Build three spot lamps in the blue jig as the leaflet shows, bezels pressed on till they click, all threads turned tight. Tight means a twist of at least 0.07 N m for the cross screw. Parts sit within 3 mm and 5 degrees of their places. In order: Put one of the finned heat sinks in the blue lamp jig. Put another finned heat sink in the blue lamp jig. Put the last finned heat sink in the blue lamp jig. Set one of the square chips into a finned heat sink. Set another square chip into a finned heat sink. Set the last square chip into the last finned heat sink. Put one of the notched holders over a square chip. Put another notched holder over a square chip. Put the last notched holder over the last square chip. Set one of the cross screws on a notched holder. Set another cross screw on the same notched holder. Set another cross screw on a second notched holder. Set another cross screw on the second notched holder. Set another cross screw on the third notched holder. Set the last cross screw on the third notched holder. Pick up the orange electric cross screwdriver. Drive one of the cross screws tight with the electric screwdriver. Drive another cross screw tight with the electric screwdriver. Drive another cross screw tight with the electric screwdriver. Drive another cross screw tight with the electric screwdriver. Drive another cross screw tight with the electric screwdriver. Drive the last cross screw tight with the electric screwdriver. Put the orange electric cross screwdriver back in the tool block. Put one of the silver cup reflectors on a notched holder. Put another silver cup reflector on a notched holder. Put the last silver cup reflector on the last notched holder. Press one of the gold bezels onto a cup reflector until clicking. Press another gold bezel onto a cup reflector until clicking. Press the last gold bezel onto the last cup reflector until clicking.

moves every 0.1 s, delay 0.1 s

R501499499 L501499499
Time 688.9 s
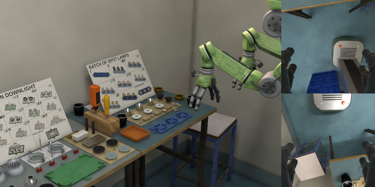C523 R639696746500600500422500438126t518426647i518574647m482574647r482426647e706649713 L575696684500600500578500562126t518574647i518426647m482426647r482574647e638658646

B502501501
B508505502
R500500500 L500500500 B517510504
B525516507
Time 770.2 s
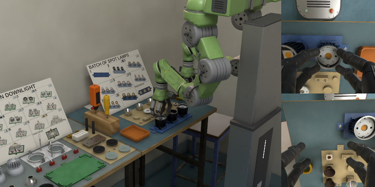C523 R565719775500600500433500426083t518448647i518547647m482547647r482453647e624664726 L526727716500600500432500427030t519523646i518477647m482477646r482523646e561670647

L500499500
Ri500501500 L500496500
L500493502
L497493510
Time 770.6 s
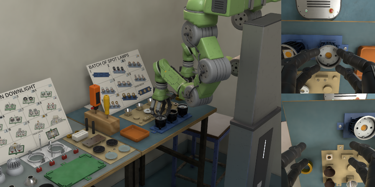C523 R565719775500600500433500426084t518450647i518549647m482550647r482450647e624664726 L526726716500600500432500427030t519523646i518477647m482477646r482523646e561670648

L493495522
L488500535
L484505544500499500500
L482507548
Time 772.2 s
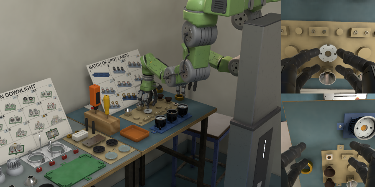C523 R565719775500600500433500426084t518450647i518550647m482550647r482450647e624664726 L511733761500600500432500426030t519523646i518477647m482477646r482523646e541665691

L501508500
L501511499
L501512499
L500510498
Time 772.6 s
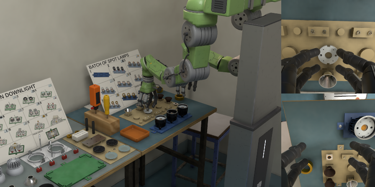C523 R565719775500600500433500426084t518450647i518550647m482550647r482450647e624664726 L511737762500600500432500426030t519523646i518477647m482477646r482523646e541665691

L500506499
hold
hold
hold
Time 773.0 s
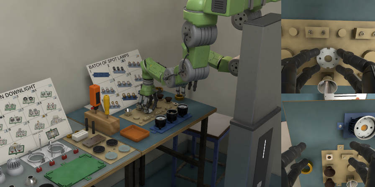C523 R565719775500600500433500426084t518450647i518550647m482550647r482450647e624664726 L511740761500600500432500426030t519523646i518477647m482477646r482523646e541666692

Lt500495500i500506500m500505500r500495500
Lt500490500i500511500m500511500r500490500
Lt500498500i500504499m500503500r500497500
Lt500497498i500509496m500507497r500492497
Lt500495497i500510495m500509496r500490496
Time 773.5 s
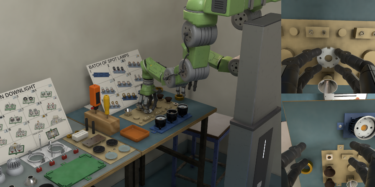C523 R565719775500600500433500426084t518450647i518550647m482550647r482450647e624664726 L511740762500600500432500426023t519519647i518480647m482480647r482521647e541666691

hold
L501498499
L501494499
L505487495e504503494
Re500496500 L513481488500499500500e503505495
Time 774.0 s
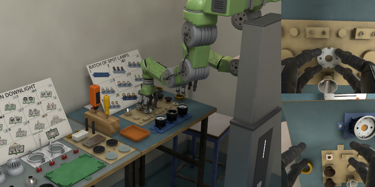C523 R565719775500600500433500426084t518450647i518550647m482550647r482450647e624664726 L511739761500600500432500426024t519519646i518480646m482481646r482522647e541666691

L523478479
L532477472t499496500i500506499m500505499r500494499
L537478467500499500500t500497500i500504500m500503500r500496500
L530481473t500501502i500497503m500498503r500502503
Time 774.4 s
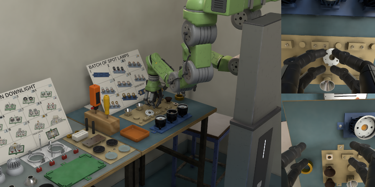C523 R565719775500600500433500426084t518450647i518550647m482550647r482450647e624663726 L520730753500600501433500426008t519514644i518489643m482489644r482512644e548669681

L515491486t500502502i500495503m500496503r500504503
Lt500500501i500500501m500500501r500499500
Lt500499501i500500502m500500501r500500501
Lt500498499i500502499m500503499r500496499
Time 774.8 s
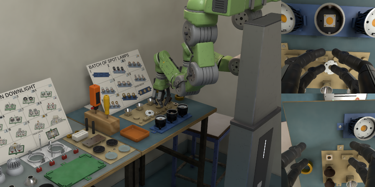C523 R565719775500600500433500426084t518450647i518550647m482550647r482450647e624663726 L527725746499600501434500425011t519514646i518487646m482487646r482513646e552669673

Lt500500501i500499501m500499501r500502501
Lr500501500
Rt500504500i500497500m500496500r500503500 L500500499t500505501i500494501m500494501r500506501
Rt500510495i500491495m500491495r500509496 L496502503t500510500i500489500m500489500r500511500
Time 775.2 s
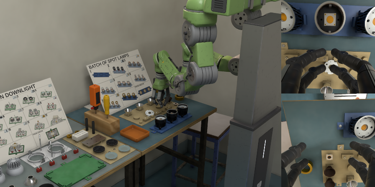C523 R565719775500600500433500426084t518450647i518550647m482550647r482450647e624663726 L527725747500600500434500425009t519513647i518488646m482488647r482512646e551669673

Rt500506500i500492500m500492500r500508500 L489505509i500490500r500510500
Rt500497501i500499501m500498500r500501501 L479509518
Rt500499501i500497497m500497497r500503497 L472513523500501500500
Rt500506499i500493499m500493499r500507499 L470513525
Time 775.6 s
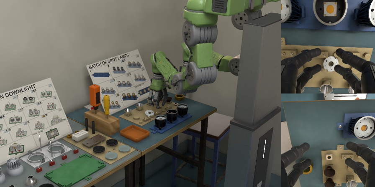C523 R565719775500600500433500426071t518456646i518543646m482543645r482457646e624663726 L522728751500600500434500425028t519522647i518478647m482478647r482522646e549668679

Rt500523496i500471494m500472494r500529494 L474511521
Rt500502498i500500497m500500498r500501497 L483506513
Rt500502500i500496499m500496499r500504499 L492503506
Rt500509497i500487495m500487495r500513495
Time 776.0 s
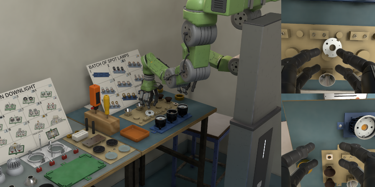C523 R565719775500600500433500426041t518469644i518526642m482526642r482474642e624663726 L511733760501600499433500426030t519523647i518477647m482477647r482523646e542666690

Rt500497498i500507500m500507500r500492500
Rt500503498i500497498m500497498r500503498
Rt500488500i500517501m500517502r500483501 L500499500
Rt500495497i500507495m500507495r500494495 L500499499501503501500
